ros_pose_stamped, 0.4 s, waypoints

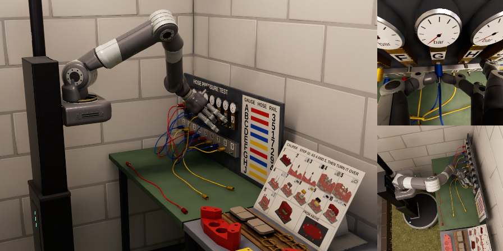R 712 29 239, 68 -11 -73, -16 -99 0, 9, tips 0 -19 159, 30 95 176, 0 13 160, -30 95 176. Base. Camera -509 -1946 830, 47 85 -26, 88 -48 -1
pose: {position: {x: 0.7121, y: 0.0290, z: 0.2388}, orientation: {x: 0.926, y: -0.075, z: 0.369, w: 0.031}}
gripper: {position: 0.0089}
thumb: {thumb_x: 0.0000, thumb_y: -0.0191, thumb_z: 0.1588}
index: {index_x: 0.0303, index_y: 0.0952, index_z: 0.1760}
middle: {middle_x: 0.0000, middle_y: 0.0130, middle_z: 0.1604}
ring: {ring_x: -0.0303, ring_y: 0.0954, ring_z: 0.1763}
base: {forward: 0.0000, left: 0.0000, turn_left: 0.000}

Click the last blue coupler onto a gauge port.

pose: {position: {x: 0.7094, y: 0.0291, z: 0.2410}, orientation: {x: 0.926, y: -0.076, z: 0.368, w: 0.031}}
gripper: {position: 0.0152}
thumb: {thumb_x: 0.0000, thumb_y: -0.0235, thumb_z: 0.1588}
index: {index_x: 0.0303, index_y: 0.0949, index_z: 0.1761}
middle: {middle_x: 0.0000, middle_y: 0.0169, middle_z: 0.1607}
ring: {ring_x: -0.0303, ring_y: 0.0949, ring_z: 0.1764}
base: {forward: 0.0001, left: 0.0000, turn_left: 0.000}
